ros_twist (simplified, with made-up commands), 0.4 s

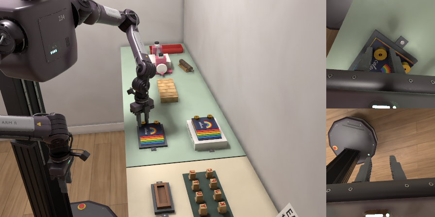R 262 -256 106, -3 0 -100, 31 -95 -1, 36. L 317 292 44, 0 0 -100, 51 86 0, 33. Base. Camera 890 -918 913, -31 80 -51, 94 35 -2

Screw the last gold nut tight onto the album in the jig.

right_twist: {linear: {x: 0.000, y: 0.000, z: 0.000}, angular: {x: 0.00, y: 0.00, z: 0.00}}
right_gripper: {position: 0.036}
left_twist: {linear: {x: -0.001, y: 0.000, z: 0.001}, angular: {x: -0.01, y: -0.01, z: 2.09}}
left_gripper: {position: 0.033}
cmd_vel: {linear: {x: 0.000, y: 0.000}, angular: {z: 0.000}}
